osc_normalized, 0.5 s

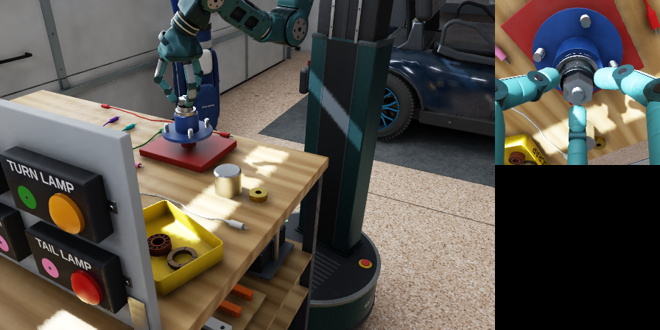R 491 -76 988, 0 0 -100, -66 75 0, 37, tips 0 -27 152, 23 13 151, -23 14 151. Base. Camera 1040 665 1308, -63 -61 -49, -70 72 0

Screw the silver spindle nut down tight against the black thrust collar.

[-0.002, 0.000, -0.012, -0.003, 0.006, 0.486, 0.47, 0.000, -0.041, 0.016, 0.056, 0.028, 0.026, -0.047, 0.030, 0.026, 0.000, 0.000, 0.000]
